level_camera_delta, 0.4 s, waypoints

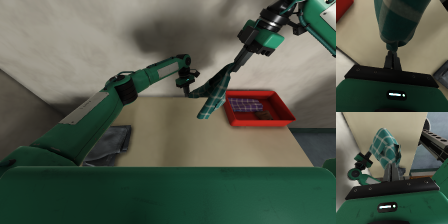R 235 237 359, -24 97 -3, 14 0 -99, 2. L 124 543 522, 21 92 -33, -83 -1 -55, 3. Base. Head 0 54. Camera 817, 0 82 58, 100 0 0

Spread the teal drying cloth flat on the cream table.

R499499500500500500499 L499500500500500500499 B500500500 E499500
